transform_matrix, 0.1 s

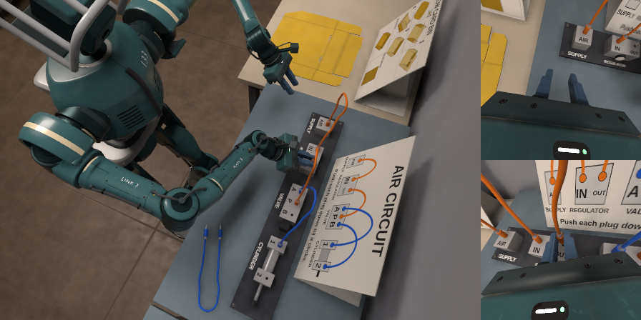R 589 120 937, 79 31 -53, 35 -94 -2, 13. L 437 347 971, 61 -1 -79, -1 -100 0, 32. Base. Camera 604 -342 1836, -22 38 -90, 91 41 -5
right matrix: 0.501 0.352 0.791 0.589 0.172 -0.936 0.307 0.120 0.848 -0.018 -0.529 0.937; gripper: 0.013
left matrix: 0.793 -0.012 0.609 0.437 -0.011 -1.000 -0.006 0.347 0.609 -0.002 -0.793 0.971; gripper: 0.032
base: 0.000 0.000 0.000

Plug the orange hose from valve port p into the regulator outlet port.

right matrix: 0.501 0.352 0.791 0.589 0.172 -0.936 0.308 0.121 0.848 -0.018 -0.529 0.936; gripper: 0.000
